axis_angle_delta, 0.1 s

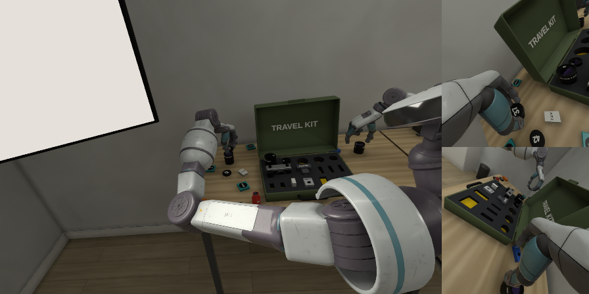R 744 -276 919, 13 -2 -99, 26 97 1, 47, tips 21 12 153, 21 104 155, 9 54 92. L 861 359 955, 4 -2 -100, -78 63 -4, 35, tips 22 -27 153, 34 -82 155, 8 -83 154. Base. Camera -223 477 1601, 86 -6 -51, -15 -98 -14

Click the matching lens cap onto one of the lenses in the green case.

right position: 3.3 -3.6 -0.5; rotation: 0.14 0.38 -0.91 12.1; gripper: 4.7; thumb: 0.0 0.0 0.0; index: 0.0 0.0 0.0; middle: 0.0 0.0 0.0
left position: -5.4 -3.4 -0.1; rotation: -0.15 0.13 -0.98 3.6; gripper: 2.1; thumb: 0.3 -3.6 -1.2; index: -0.3 1.8 -0.5; middle: 0.0 1.8 -0.7
base: 0.0 0.0 0.0
